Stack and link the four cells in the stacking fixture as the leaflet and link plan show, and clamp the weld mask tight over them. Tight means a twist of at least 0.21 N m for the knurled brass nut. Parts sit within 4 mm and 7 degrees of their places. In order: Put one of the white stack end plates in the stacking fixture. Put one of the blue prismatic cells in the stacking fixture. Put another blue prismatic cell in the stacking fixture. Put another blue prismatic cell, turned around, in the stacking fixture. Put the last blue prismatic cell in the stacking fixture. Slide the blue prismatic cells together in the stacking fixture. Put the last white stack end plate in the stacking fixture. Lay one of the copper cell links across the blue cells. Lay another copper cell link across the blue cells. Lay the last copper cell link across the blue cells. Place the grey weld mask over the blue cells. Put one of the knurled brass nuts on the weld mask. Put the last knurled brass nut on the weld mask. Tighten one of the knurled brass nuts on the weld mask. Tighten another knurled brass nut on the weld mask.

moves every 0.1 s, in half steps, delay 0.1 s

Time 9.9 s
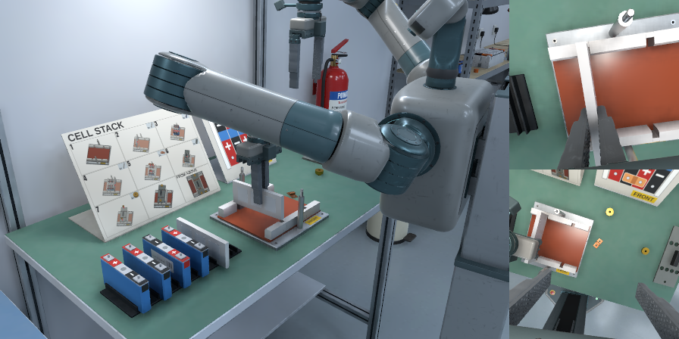C524 R533578572500600500553500585128e590525632 L503651529504600496566500575012e463553462

L502518498502500502500
L502522498504500504500e497508506
L504524496505500507500e499508508
L504522496505500507500e498508504
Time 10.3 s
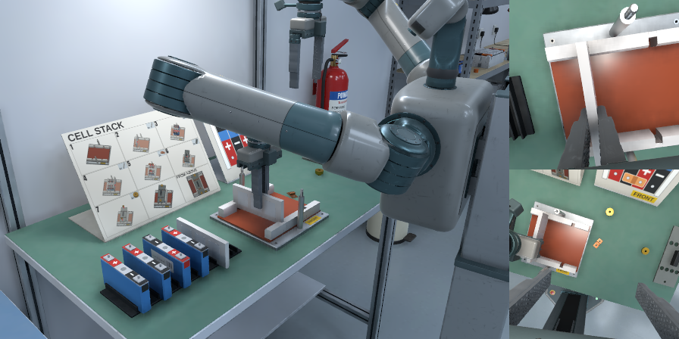C524 R534578572500600500553500585128e590525632 L503655529502600498566500575012e462555462

L504518496e498510504
hold
L502502498
hold
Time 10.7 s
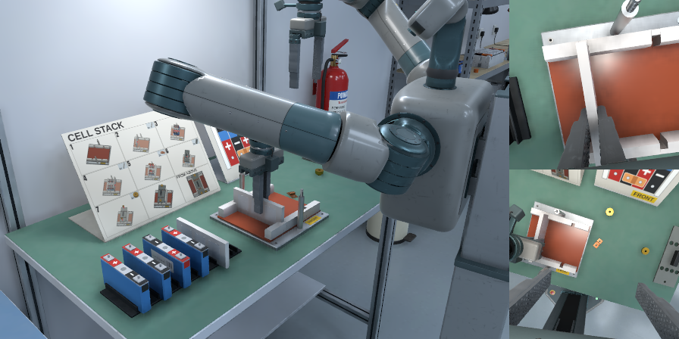C524 R534578572500600500553500585128e590525632 L503657529500600500566500575012e462556463

hold
L502500498500500500512
hold
hold
hold
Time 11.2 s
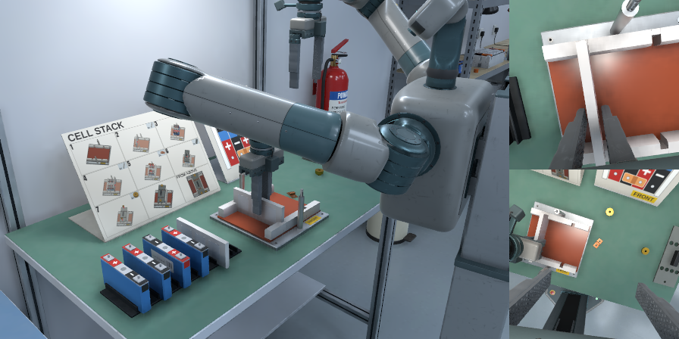C524 R533578572500600500553500585128e590525632 L503657529500600500566500575024e462556463

L502490498500500500516
L500472498
L500440498
L498402498e519442472
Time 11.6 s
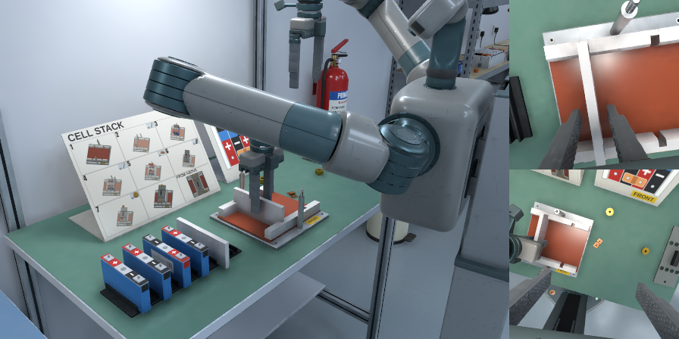C524 R533578572500600500553500585128e590525632 L503651529500600500566500575040e462554461

L486378483e523432446
L464372458e522438410
L438398428e515470377
L415442404e509506356
